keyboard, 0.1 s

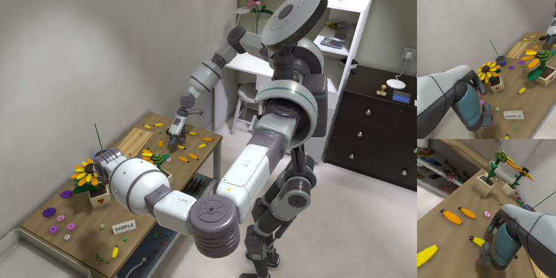R -173 1246 1439, -1 100 -2, -58 -2 -82, 13, tips 24 34 133, 26 82 135, 9 54 93. L -378 968 867, 0 100 0, 68 0 -74, 14, tips 24 -34 133, 26 -82 135, 9 -54 93. Base. Camera 1271, 0 64 77, 100 0 0

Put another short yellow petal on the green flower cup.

R> f6 w1 q1
